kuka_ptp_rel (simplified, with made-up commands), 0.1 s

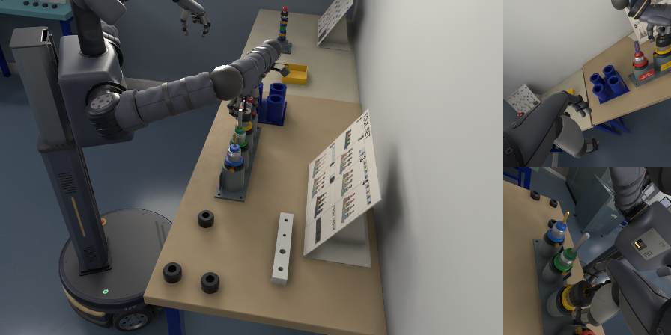R joints 108 12 -109 66 133 -115 -145, 503 -101 176, 0 0 -100, -95 -30 0, 57, tips 15 11 124, 24 83 126, 7 83 126, -10 40 66, -21 39 60. L joints -31 102 67 123 100 -81 31, 420 300 303, 0 0 -100, -96 26 0, 46, tips 15 -16 124, 24 -77 125, 6 -78 125, -10 -40 66, -21 -39 59. Torso joints 601. Base. Camera 108 -1230 937, 28 71 -65, 95 -31 6

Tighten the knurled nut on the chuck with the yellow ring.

R: PTP_REL {A1 -0.01, A2 0.04, A3 0.03, A4 0.00, A5 0.10, A6 0.04, A7 0.21}
R: GRIP(56.2)
R: SET_thumb({thumb_x 0.0, thumb_y 1.5, thumb_z 0.0})
R: SET_index({index_x 0.0, index_y -1.1, index_z 0.0})
R: SET_middle({middle_x 0.0, middle_y -2.2, middle_z 0.0})
L: GRIP(46.6)
